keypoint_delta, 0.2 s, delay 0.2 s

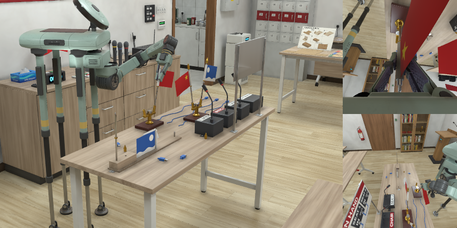R -68 563 2453, -27 79 -55, 92 4 -39, 12. Base. Camera 1625, 0 31 95, 100 -1 0

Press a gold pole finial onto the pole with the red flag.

R500501498478501511522503492 B500500500
